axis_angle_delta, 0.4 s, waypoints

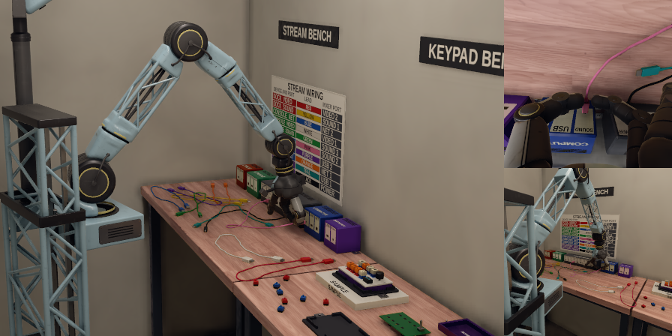R 703 -184 44, 20 -4 -98, 22 98 1, 10, tips 0 -18 158, 30 125 157, 0 15 160, -30 124 157. Base. Camera -899 -2158 818, 57 79 -23, 81 -58 1

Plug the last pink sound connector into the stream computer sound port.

position: -0.2 0.1 -0.1; rotation: 0.58 0.81 -0.01 1.8; gripper: 1.0; thumb: 0.0 0.0 -0.1; index: 0.0 0.0 0.0; middle: 0.0 0.0 0.0; ring: 0.0 0.0 0.0
base: 0.0 0.0 0.0
